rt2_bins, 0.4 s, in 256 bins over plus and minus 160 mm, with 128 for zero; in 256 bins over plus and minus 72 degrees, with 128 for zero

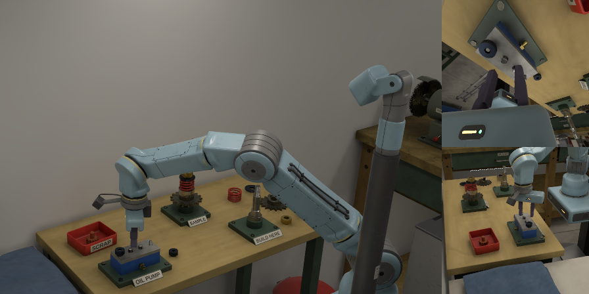R 503 419 97, 0 1 -100, 87 -49 0, 32. Base. Camera -824 1228 1029, 71 -58 -40, -61 -79 6

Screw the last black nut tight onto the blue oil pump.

0 128 101 126 127 127 213 143 128 128 128
